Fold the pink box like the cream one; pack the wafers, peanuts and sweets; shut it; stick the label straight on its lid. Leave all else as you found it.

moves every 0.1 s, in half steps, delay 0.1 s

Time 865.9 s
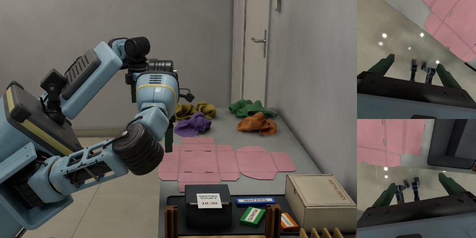C517 R490623592501600500534500406110e477599522 L465620685499600501535501406110e409596728

hold
R500496500 L500496500
R498488499e507502505 L498488499e508504501
R498476499e510500508 L498476499e511502500
R498466499e505488508 L498466499e508488497
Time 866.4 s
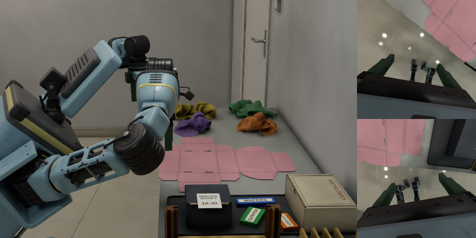C517 R489621592501600501534500406110e478599523 L465618685499600501535501406110e409596728

R498458499501500498500e500474506 L498458499e502472494
R498448499e494458504 L498448499501500498500e497456490
R500442500e490450505 L498442499e493450489
R500454500e492456503 L500454500e495456492
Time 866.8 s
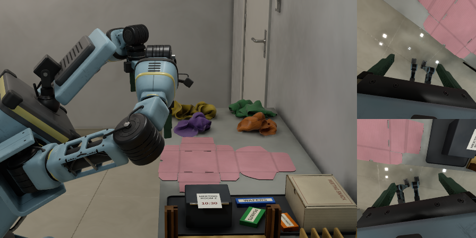C517 R489610592501600501534500406110e478594524 L464607684500600501535501406110e410590726

R500458500e493458502 L502460501e495458492
R500458500e491456501 L502458501e495456492
R500460500e491458501 L500460500e494458493
R500462500e493460502 L500462500e494460493
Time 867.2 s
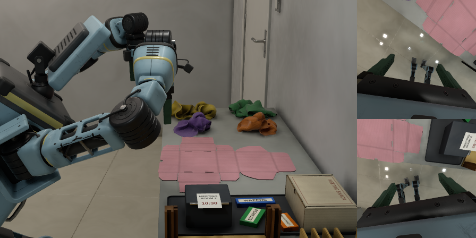C517 R489601592501600501534500406110e476584525 L464598684500600501535501406110e409580724

R502462501e493462502 L500462500e496460494
R502460501e493458502 L500460500e496460494
R500458500e493456502 L499458502e494456493
R500458500e493458502 L499458502e494456493
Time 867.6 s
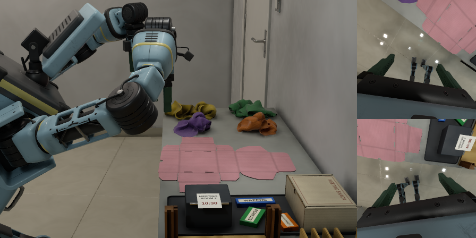C517 R489593592501600501534500406110e474575525 L465590684500600501535501406110e408571723

R500460500e493458502 L502460501e497458492
R502460501e493458502 L502460501e498460493
R502462501e493460502 L500462500e496460494
R500464500e495462502 L500464500e497462492
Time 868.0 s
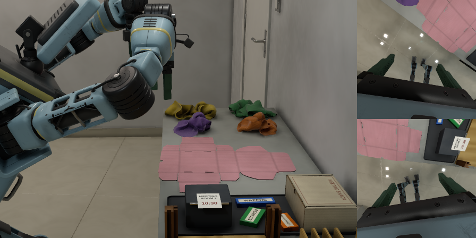C517 R489583592501600501534500406110e473566525 L465580685500600501535501406110e407562721

R500468500e496468500 L500468500e498466493
R500468500e497468501 L502468501e500468496
R502462501e495462502 L502462501e498462493
R502464501e495462502 L500464500e498462495
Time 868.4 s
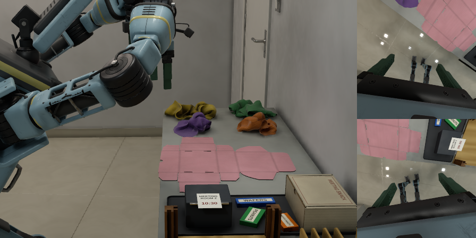C517 R489576592501600501534500406110e472558526 L465573685500600501535501406110e406555720

R500470500e496466500 L500470500499500502500e497466497
R500476500499500502500e496468499 L502476501e496468499
R502484501e498478499 L502486501e498478499
R502496501
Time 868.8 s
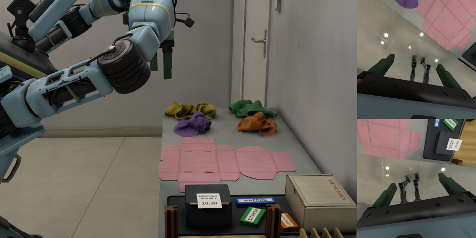C517 R490569592501600500534500406110e470550526 L465566685499600501535501406110e405547719

hold
L500500500
hold
hold
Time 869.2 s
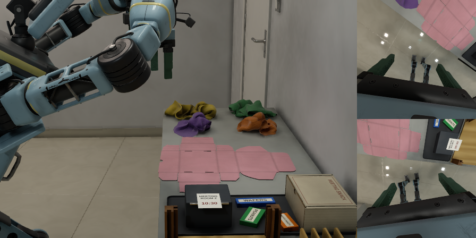C517 R490569592500600500534500406110e471550526 L465567685499600500535501406110e405546720

hold
L500498500 B503503496
B508508489
B513514482
B518520476
